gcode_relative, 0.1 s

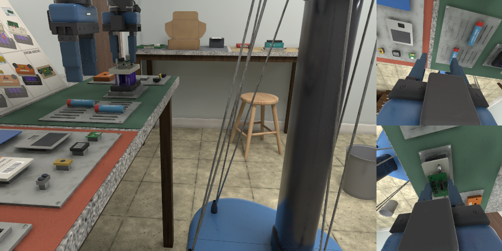R 426 4 902, 0 0 -100, 100 1 0, 39. L 423 273 906, 0 0 -100, 1 -100 0, 58. Base. Camera 156 806 1001, 10 -93 -35, -99 -11 0

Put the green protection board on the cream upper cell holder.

T1 G91 G1 X0.0 Y0.0 Z0.0 A0.0 B0.0 C0.2 S35.8
